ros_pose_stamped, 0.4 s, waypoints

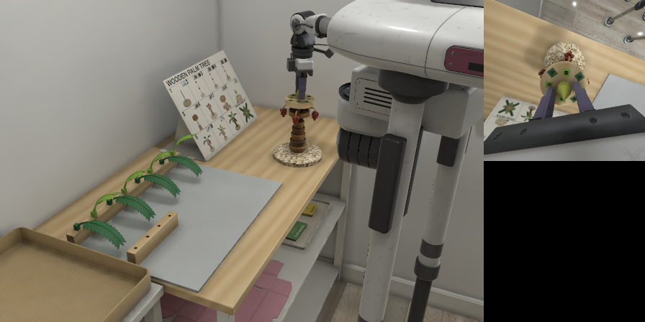R 680 -415 228, 1 0 -100, -73 69 -1, 36. Base. Camera -159 865 774, 57 -68 -46, -76 -64 -1
pose: {position: {x: 0.6797, y: -0.4146, z: 0.2283}, orientation: {x: -0.395, y: 0.919, z: -0.003, w: 0.002}}
gripper: {position: 0.0358}
base: {forward: 0.0000, left: 0.0000, turn_left: 0.000}

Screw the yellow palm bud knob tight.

pose: {position: {x: 0.6800, y: -0.4141, z: 0.2283}, orientation: {x: -0.762, y: 0.647, z: -0.004, w: -0.002}}
